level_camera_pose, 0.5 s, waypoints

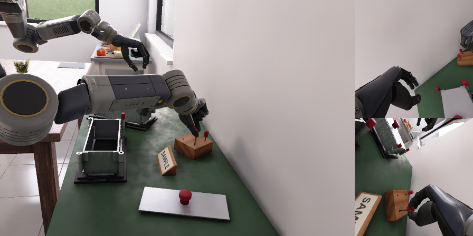R 83 337 730, 43 89 19, -1 -20 98, 6, tips 15 35 124, 23 55 126, 7 58 125, -10 40 62, -21 40 56. L -127 222 1031, 39 92 3, -92 39 -8, 20, tips 15 -29 125, 24 -64 126, 7 -64 126, -10 -40 66, -21 -39 60. Base. Camera 426, 3 38 92, 100 -8 0
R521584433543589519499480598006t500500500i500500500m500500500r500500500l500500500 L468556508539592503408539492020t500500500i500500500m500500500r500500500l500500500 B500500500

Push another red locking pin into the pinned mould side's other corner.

R521569433543589519498480598000t501507498i499496498m499496498r500501496l500501497
